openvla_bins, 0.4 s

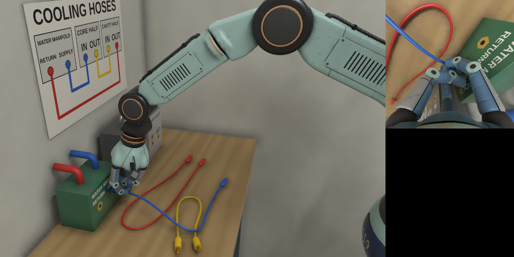R -178 159 868, -23 86 46, -94 -32 14, 13, tips 0 24 113, 8 -6 142, -6 -8 140. Base. Camera 565, 0 -91 -41

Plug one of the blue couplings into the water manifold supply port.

131 130 127 128 128 128 12 128 127 130 139 133 138 119 131 134 128 128 128
